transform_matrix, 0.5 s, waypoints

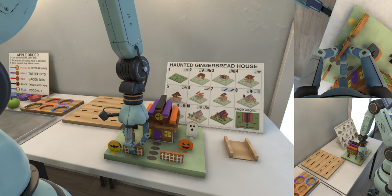R 272 -126 46, -12 0 -99, 99 0 -12, 6, tips 0 -13 147, 8 6 145, -8 6 144. Base. Camera -130 -293 373, 90 27 -34, 28 -96 -2
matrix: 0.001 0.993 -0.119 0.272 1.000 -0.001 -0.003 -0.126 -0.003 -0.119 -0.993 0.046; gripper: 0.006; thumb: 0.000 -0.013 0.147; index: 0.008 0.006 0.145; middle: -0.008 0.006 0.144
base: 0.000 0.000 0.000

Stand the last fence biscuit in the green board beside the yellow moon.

matrix: 0.001 0.993 -0.119 0.272 1.000 -0.001 -0.003 -0.126 -0.004 -0.119 -0.993 0.050; gripper: 0.041; thumb: 0.000 -0.030 0.147; index: 0.026 0.015 0.147; middle: -0.026 0.015 0.147
